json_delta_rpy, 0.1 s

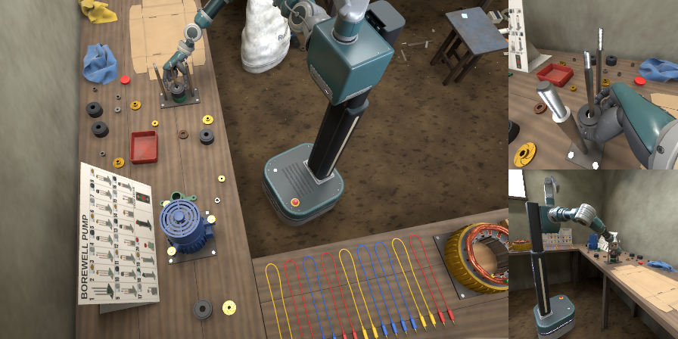R 496 -392 884, 17 58 -80, 96 -28 0, 35, tips 16 14 124, 15 82 125, 6 45 62, -10 43 56, -22 41 51. Base. Camera 678 564 2036, -22 -37 -90, -88 47 3

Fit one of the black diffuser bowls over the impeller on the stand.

{"arm": {"position": {"x": -1.0, "y": -2.1, "z": -0.2}, "grip": 0.20}}
